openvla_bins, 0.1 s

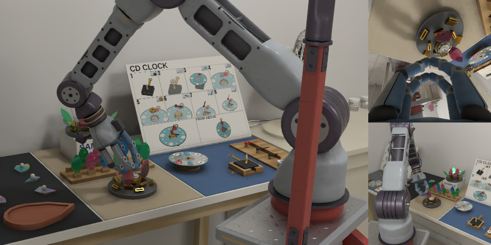R -143 114 1608, 50 79 35, 23 -52 83, 0, tips 18 -5 146, 18 7 146, -18 4 146, -18 -6 146. Base. Camera 1516, 4 -95 -30

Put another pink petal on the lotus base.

128 129 129 128 128 128 0 128 128 128 128 128 128 128 128 128 128 128 128 128 128 128
